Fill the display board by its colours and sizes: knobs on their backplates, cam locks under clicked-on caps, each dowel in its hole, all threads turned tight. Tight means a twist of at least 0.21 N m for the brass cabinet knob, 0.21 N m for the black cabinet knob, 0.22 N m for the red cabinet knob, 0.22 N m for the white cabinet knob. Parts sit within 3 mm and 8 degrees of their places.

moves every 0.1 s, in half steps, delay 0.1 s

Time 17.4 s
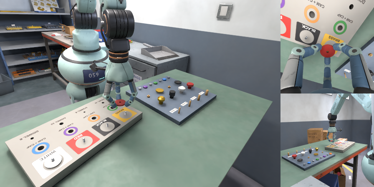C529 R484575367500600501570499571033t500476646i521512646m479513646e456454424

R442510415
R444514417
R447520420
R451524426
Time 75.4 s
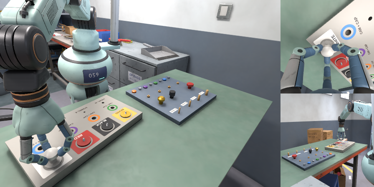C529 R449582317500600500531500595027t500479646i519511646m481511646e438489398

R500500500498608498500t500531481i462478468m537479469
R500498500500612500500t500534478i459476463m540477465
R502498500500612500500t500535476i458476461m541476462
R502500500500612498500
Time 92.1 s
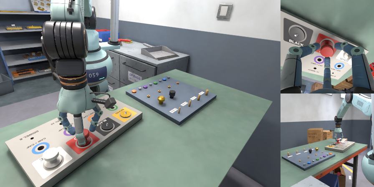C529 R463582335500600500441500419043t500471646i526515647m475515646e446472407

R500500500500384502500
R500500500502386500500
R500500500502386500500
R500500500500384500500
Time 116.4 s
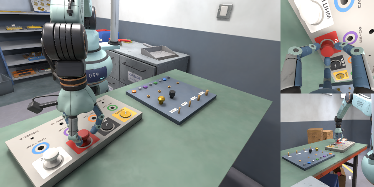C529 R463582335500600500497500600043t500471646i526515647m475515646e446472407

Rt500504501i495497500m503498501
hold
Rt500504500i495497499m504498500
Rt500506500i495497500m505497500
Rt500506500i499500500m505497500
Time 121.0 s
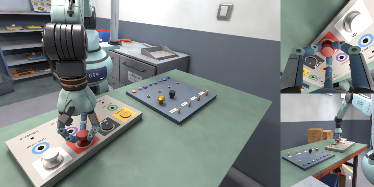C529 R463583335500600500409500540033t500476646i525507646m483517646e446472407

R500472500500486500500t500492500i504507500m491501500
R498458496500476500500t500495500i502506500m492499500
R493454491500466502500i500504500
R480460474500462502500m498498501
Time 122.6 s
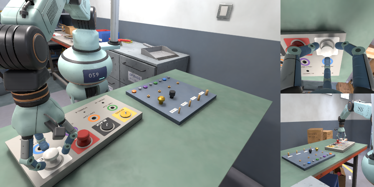C529 R449582317500600500407500464047t500468646i528516646m473516647e438488398

Rt500504501i496498501m505497500
hold
Rt500504500i496498500m505497500
Rt500506500i495497500m505497500
Ri495497500m505497500
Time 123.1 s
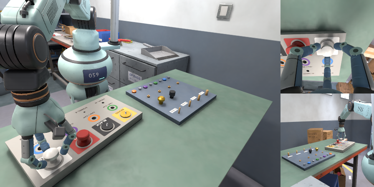C529 R449582317500600500407500464037t500473647i524514647m478513647e438488398

Rt500505500i495497500m505497500
Rt500501500i495497500m501499500
Rt500508497i490494495m510494495
Rt500523488i473484482m528483481
Rt500529483i466481474m535480473
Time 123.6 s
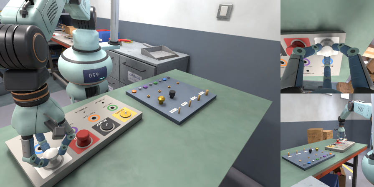C529 R449582317500600500407500464029t500477647i519511647m481511647e438488398

Rt500528484m534480474
Rt500527485i468481476m533480475
R500498500500512500500
R500500500500532500500t500530482i464479471m536478470
R502500500500546500500t500533479i460478466m539476466
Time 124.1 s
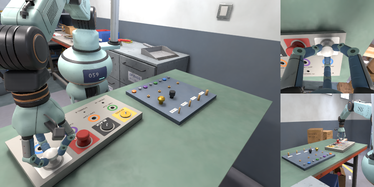C529 R449583317500600500406500467027t500478646i519510646m482511646e438488398

R502500500500550500500t500536476i457478461m540473461
R500500498500540500500i455480460m538471461
R500500498500522500500m536469462
Ri453484461m534467463
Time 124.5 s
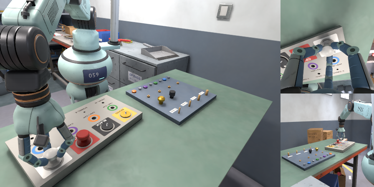C529 R449583318500600500400500499026t500479645i522505646m488516645e438489398

hold
Ri452486460m533466462
R500500496500494500500t500519491i471489484m521480484
R500500496500482500500t500501500i500499500m501500500
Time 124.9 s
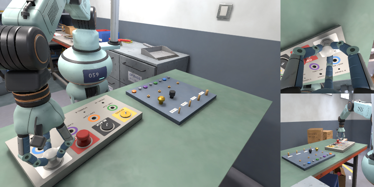C529 R449583318500600500400500501026t500479645i522505646m488516645e438488398

R500500496500480500500t500498500i502501500m499501500
Rt500496500i503501500m498502500
R500490498t500493500i505504500m493503500
R500470500t500492500i504507500m490501500
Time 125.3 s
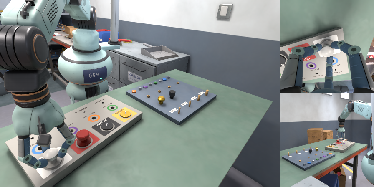C529 R449582317500600500400500490033t500475646i525506646m484518646e438489398

R507450509500486500500t500497500i501507500m490498500
R520432520500464500500m495497500
R538430539500452500500
R555448557502448502500i499501500
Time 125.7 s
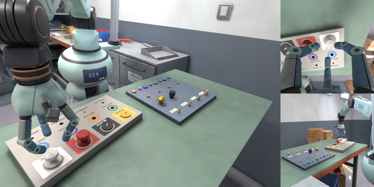C529 R451572319500600500403500477044t500470646i527513646m475516646e439481401

R568466570502444502500m500499500
R573484574500446500500
R573494574500446500500
R573498576502446500500
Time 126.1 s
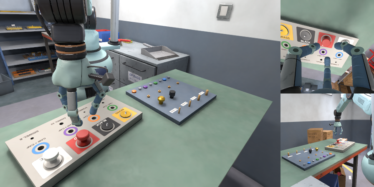C529 R467564336500600499423499437043t500471646i526514646m474515646e446465411

R573500576502446500500
R573500576502446500500
R575500576502446500500
R573500574502448500500
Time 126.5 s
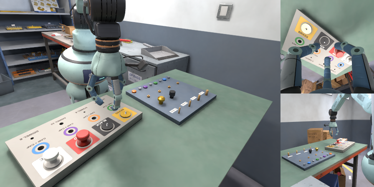C529 R483564353500600500455500411043t500471646i526514646m474515646e453456420

R573500576502448500500
R573500574500448500500
R573500574500448500500
R575500576502446500500
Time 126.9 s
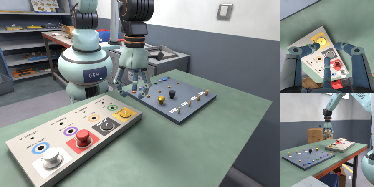C529 R499564369500600499494499400043t500471646i526514646m474515646e460451429

R573504576502446500500
R573506574500446500500
R573508576500446500500
R571512574502448500500
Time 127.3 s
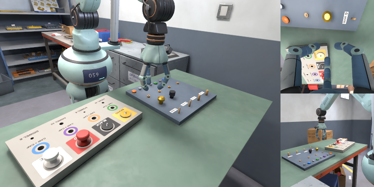C529 R515565386499600499535499407043t500471646i526514646m474515646e467449436

R571518572502448500500
R573524574502446500500
R568532570502448498500
R562542565500448498500
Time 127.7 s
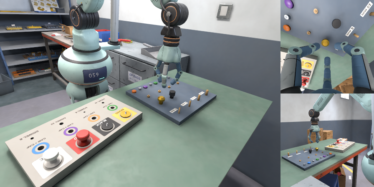C529 R531569402499600500570500428043t500471646i526514646m474515646e475451442

R551546552500450500500
R531542531500456500500
R515532515502470500500
R504514504502488498500
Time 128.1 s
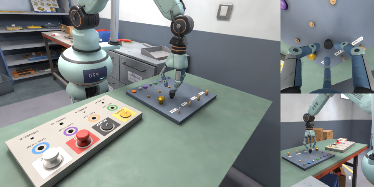C529 R540578412499600500590500457043t500471646i526514646m474515646e484457445

hold
R498498500500500500500
hold
hold
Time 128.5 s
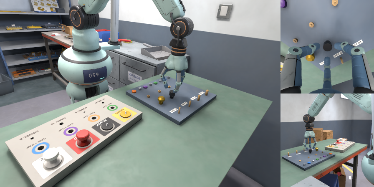C529 R540579412500600500591500459043t500471646i526514646m474515646e484458444

R500512500t500503500i496498500m504498500
R502526500
R502528500t500503500i496498500m504498500
R500524500t500503500i496498500m504498500
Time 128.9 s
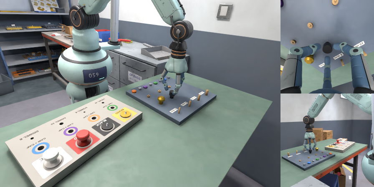C529 R540583412500600500591500459037t500473646i523513646m477514646e485460444

R500516500t500503500i496498500m503498500
R500508500t500503501i496498500m504497500
R500504500t500503501i496498500m504497500
Rt500504500i496498500
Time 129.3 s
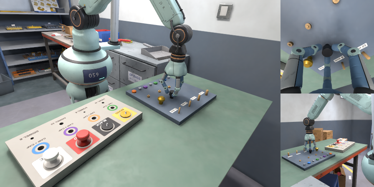C529 R540586412500600500591500459028t500477646i519511646m481511646e487462443

Rt500505500i496498500m499500500
R498498500t500501499i498499499m501499499
R496484496t500515493i481489489m520489489
R491466491500496500500t500526485i469481476m533481476
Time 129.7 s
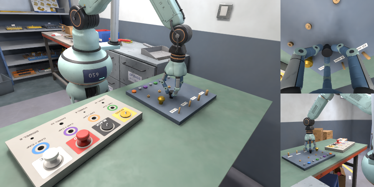C529 R540586412500600500591500459025t500479647i517510647m482510646e487462443

R474452476500476500500t500527484i468481475m533481475
R456448460500454500500
R441454445500444500500t500529482i465480471m535480471
R432470438500444500500t500532479i462478465m538478465
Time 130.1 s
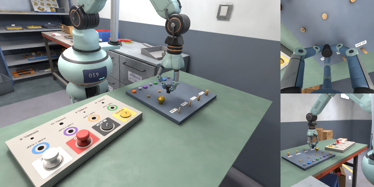C529 R535577407500600500597500476021t500481646i515509646m484509646e481455443

R430484436498446502500t500534476i460477460m541476460
R428492432498444502500
R428496432500444502500i460477461m540476461
R426498432500442500500
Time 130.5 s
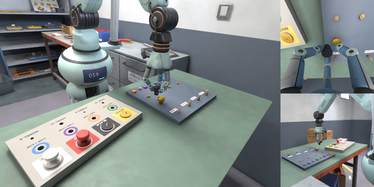C529 R517572391500600500597500524020t500482645i515509645m485510645e472452438

R428500434500444500500
R428500434498444502500
R426500432498442502500
R426500432498442502500
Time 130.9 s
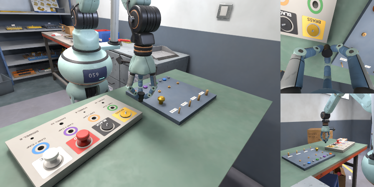C529 R501572376500600500578500562020t500482645i515509645m484510645e464452431

R428504434500444502500
R428508434500444500500
R430514434498444500500
R437518441498444502500
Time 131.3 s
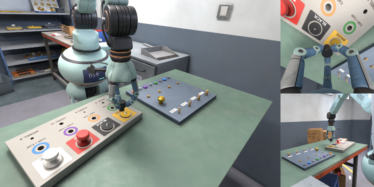C529 R486573361501600501545499589020t500482645i515509645m484510645e457455423

R454522460500450502500
R474524476500460500500
R487516487498476500500
hold
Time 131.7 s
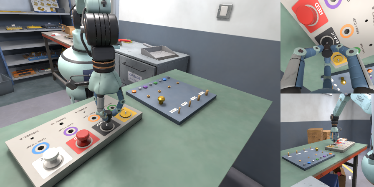C529 R477578353500600501513499599020t500482645i515509645m484510645e453460417

hold
hold
hold
R498502500t500533477i459478460m540475460
R498506502
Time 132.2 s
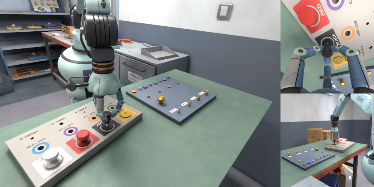C529 R477578353500600500512500599020t500482645i515509645m484510645e453461417

R498510502
R500512500
R500510498
R500508500500506500500
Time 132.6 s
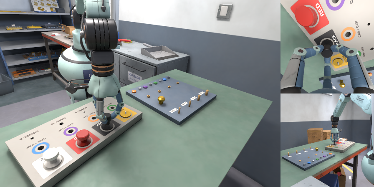C529 R476581353500600500512500599020t500482645i515509645m484510645e453462416

R500504500500536500500
R500502500500568500500
R500502500498590500500
R500500500498602500500
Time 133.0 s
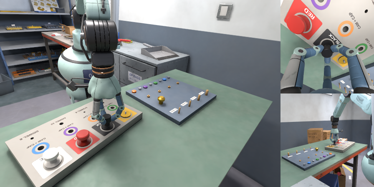C529 R476581353500600500546500589020t500482645i515509645m484510645e453462416

R500500500500610498500
R500502500500612498500
R500502500500610500500
R500500500500610500500
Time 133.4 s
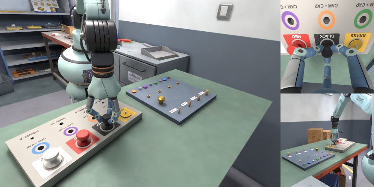C529 R476581353501600500596500527020t500482645i515509645m484510645e453462416

R500500500500610500500
R500502500500612500500
R500502500500610500500
R500500500500610500500
